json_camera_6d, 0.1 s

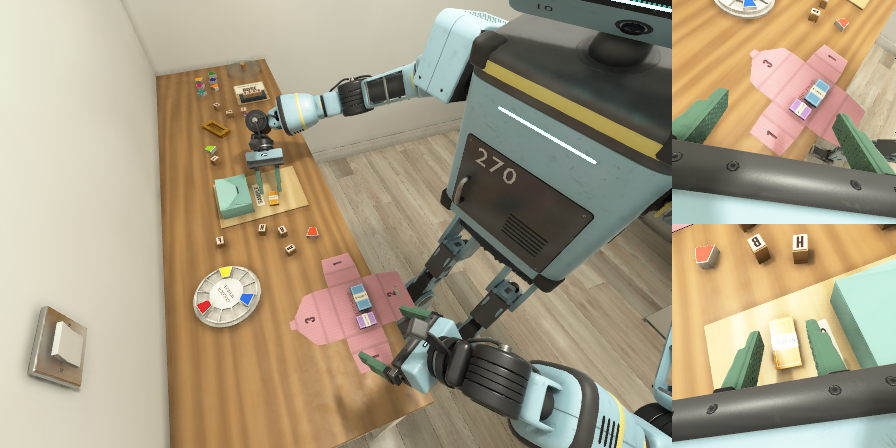R -209 -110 1010, 15 98 12, -98 16 -13, 45. L 95 204 584, -54 1 84, 69 -56 45, 110. Base. Camera 1573, 0 -62 -79
{"right": {"position": [-0.209, -0.110, 1.010], "rotation": [0.144, 0.094, -0.985, -0.978, 0.162, -0.127], "gripper": 0.045}, "left": {"position": [0.095, 0.204, 0.584], "rotation": [-0.476, -0.826, -0.300, 0.692, -0.563, 0.451], "gripper": 0.110}, "base": [0.000, 0.000, 0.000]}

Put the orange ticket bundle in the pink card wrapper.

{"right": {"position": [-0.207, -0.107, 1.013], "rotation": [0.144, 0.098, -0.985, -0.979, 0.161, -0.127], "gripper": 0.045}, "left": {"position": [0.095, 0.204, 0.584], "rotation": [-0.476, -0.826, -0.300, 0.693, -0.563, 0.451], "gripper": 0.110}, "base": [0.000, 0.000, 0.000]}
